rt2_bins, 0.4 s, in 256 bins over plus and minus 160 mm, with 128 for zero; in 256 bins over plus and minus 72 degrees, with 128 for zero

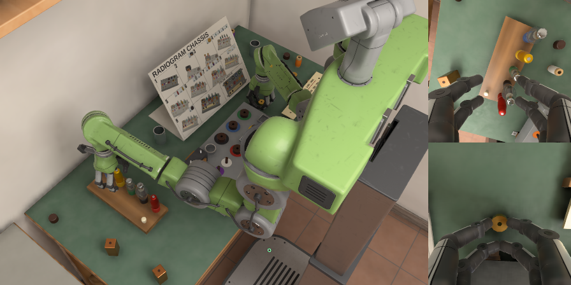R 432 -373 20, 0 0 -100, -100 -9 0, 18, tips 19 -16 146, 18 17 146, -18 5 141, -18 -5 141. L 551 281 185, 0 0 -100, 33 -94 0, 50, tips 18 33 147, 18 -33 147, -18 -33 147, -18 33 147. Base. Camera -115 659 1341, 35 -47 -81, -79 -61 1

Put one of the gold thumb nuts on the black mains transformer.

0 140 159 184 128 128 150 249 128 120 133 128 137 136 128 137 136 128 119 136 128 128 128 128 128 128 153 128 128 128 128 128 128 128 128 128 128 128 128 128 128 128
